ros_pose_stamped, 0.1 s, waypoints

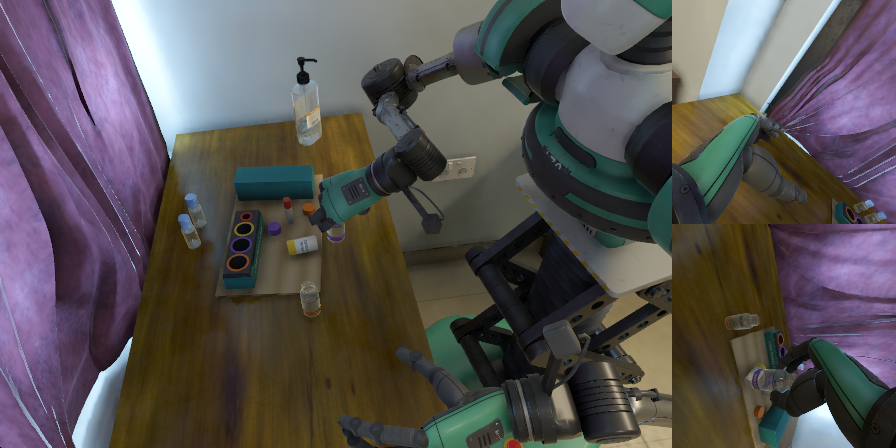R 423 -158 909, 12 -57 -81, 98 21 0, 27, tips 16 24 124, 24 67 126, 6 64 125, -10 43 56, -22 42 51. L 467 212 1000, 55 -78 -31, -82 -58 0, 91, tips 15 6 124, 21 -100 125, 4 -100 125, -12 -101 122, -28 -100 105. Base. Camera 548 428 1508, -15 -68 -72, -96 27 -6
right_pose: {position: {x: 0.4230, y: -0.1577, z: 0.9085}, orientation: {x: 0.600, y: 0.739, z: -0.191, w: 0.239}}
right_gripper: {position: 0.0266}
right_thumb: {thumb_x: 0.0155, thumb_y: 0.0238, thumb_z: 0.1241}
right_index: {index_x: 0.0236, index_y: 0.0665, index_z: 0.1256}
right_middle: {middle_x: 0.0062, middle_y: 0.0643, middle_z: 0.1248}
right_ring: {ring_x: -0.0100, ring_y: 0.0431, ring_z: 0.0560}
right_little: {little_x: -0.0218, little_y: 0.0416, little_z: 0.0513}
left_pose: {position: {x: 0.4667, y: 0.2117, z: 0.9995}, orientation: {x: 0.718, y: -0.373, z: 0.522, w: 0.270}}
left_gripper: {position: 0.0913}
left_thumb: {thumb_x: 0.0153, thumb_y: 0.0062, thumb_z: 0.1241}
left_index: {index_x: 0.0210, index_y: -0.1000, index_z: 0.1254}
left_middle: {middle_x: 0.0040, middle_y: -0.1003, middle_z: 0.1253}
left_ring: {ring_x: -0.0125, ring_y: -0.1009, ring_z: 0.1215}
left_little: {little_x: -0.0281, little_y: -0.1001, little_z: 0.1046}
base: {forward: 0.0000, left: 0.0000, turn_left: 0.000}

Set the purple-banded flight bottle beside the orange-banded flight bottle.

right_pose: {position: {x: 0.4015, y: -0.1023, z: 0.8453}, orientation: {x: 0.602, y: 0.740, z: -0.188, w: 0.235}}
right_gripper: {position: 0.0128}
right_thumb: {thumb_x: 0.0176, thumb_y: 0.0391, thumb_z: 0.1208}
right_index: {index_x: 0.0222, index_y: 0.0570, index_z: 0.1232}
right_middle: {middle_x: 0.0061, middle_y: 0.0587, middle_z: 0.1229}
right_ring: {ring_x: -0.0101, ring_y: 0.0434, ring_z: 0.0557}
right_little: {little_x: -0.0211, little_y: 0.0406, little_z: 0.0521}
left_pose: {position: {x: 0.4665, y: 0.2115, z: 0.9995}, orientation: {x: 0.718, y: -0.374, z: 0.522, w: 0.268}}
left_gripper: {position: 0.0920}
left_thumb: {thumb_x: 0.0152, thumb_y: 0.0060, thumb_z: 0.1247}
left_index: {index_x: 0.0211, index_y: -0.1006, index_z: 0.1252}
left_middle: {middle_x: 0.0040, middle_y: -0.1001, middle_z: 0.1253}
left_ring: {ring_x: -0.0125, ring_y: -0.1007, ring_z: 0.1216}
left_little: {little_x: -0.0281, little_y: -0.1001, little_z: 0.1050}
base: {forward: 0.0000, left: 0.0004, turn_left: 0.000}
